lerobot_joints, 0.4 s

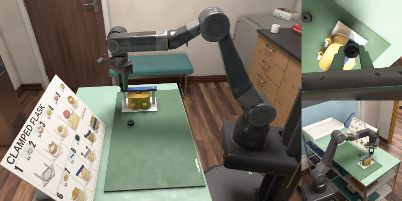R joints -7 40 53 0 87 134, 659 11 128, 0 0 -100, 80 -60 0, 28. Torso joints 329. Base. Camera 353 864 652, 17 -81 -56, -98 -19 -2
{"j1.pos": -7.3, "j2.pos": 39.8, "j3.pos": 53.2, "j4.pos": 0.0, "j5.pos": 86.9, "j6.pos": 133.9, "grip.pos": 26, "t1.pos": 328.7, "forward.pos": 0.0, "left.pos": 0.0, "turn_left.pos": 0.0}

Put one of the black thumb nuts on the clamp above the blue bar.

{"j1.pos": -7.5, "j2.pos": 39.8, "j3.pos": 53.5, "j4.pos": -0.2, "j5.pos": 86.5, "j6.pos": 163.0, "grip.pos": 39, "t1.pos": 328.5, "forward.pos": 0.1, "left.pos": 0.2, "turn_left.pos": 0.0}
